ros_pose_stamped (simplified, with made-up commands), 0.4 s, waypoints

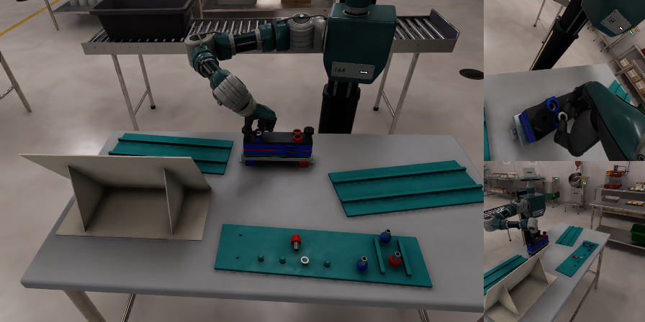R 367 -234 123, 0 -1 -100, -77 64 -1, 6, tips 18 32 107, 19 60 108, 6 45 62, -10 42 56, -22 42 51. Base. Camera 1182 -19 751, -71 -24 -66, -29 96 -4
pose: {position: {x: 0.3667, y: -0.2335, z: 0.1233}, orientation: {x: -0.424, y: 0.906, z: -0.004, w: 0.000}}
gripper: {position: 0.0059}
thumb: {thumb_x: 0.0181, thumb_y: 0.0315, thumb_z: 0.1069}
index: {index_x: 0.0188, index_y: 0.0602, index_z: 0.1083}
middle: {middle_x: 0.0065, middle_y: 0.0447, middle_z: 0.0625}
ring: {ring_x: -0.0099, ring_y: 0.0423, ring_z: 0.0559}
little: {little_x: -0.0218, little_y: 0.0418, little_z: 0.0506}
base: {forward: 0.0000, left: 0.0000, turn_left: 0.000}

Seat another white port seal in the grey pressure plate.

pose: {position: {x: 0.3676, y: -0.2347, z: 0.1185}, orientation: {x: -0.424, y: 0.905, z: -0.023, w: -0.024}}
gripper: {position: 0.0000}
thumb: {thumb_x: 0.0184, thumb_y: 0.0347, thumb_z: 0.1050}
index: {index_x: 0.0196, index_y: 0.0547, index_z: 0.1055}
middle: {middle_x: 0.0065, middle_y: 0.0447, middle_z: 0.0624}
ring: {ring_x: -0.0100, ring_y: 0.0426, ring_z: 0.0558}
little: {little_x: -0.0211, little_y: 0.0410, little_z: 0.0512}
